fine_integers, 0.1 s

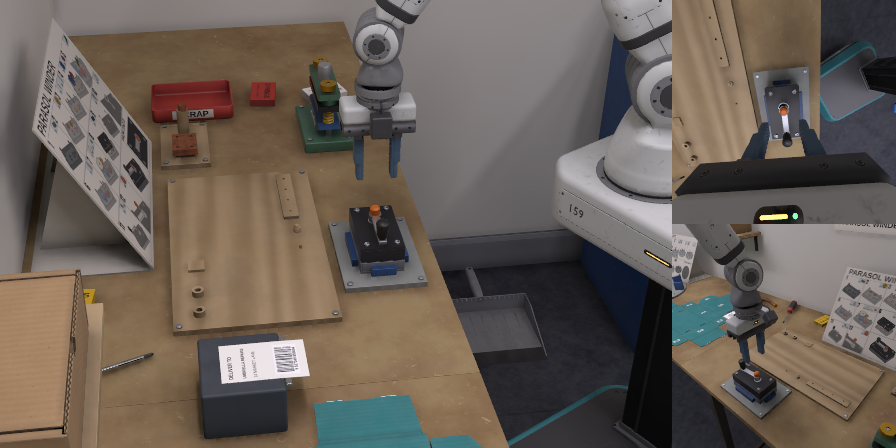R 363 -288 143, -1 0 -100, -87 49 1, 42. Base. Camera 1316 889 1020, -50 -67 -54, -80 60 0
36252,-28814,14250,15926,-27047,-86,4200,0,0,0

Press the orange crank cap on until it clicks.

36253,-28833,11830,15934,-27048,-55,650,-24,-1,-1
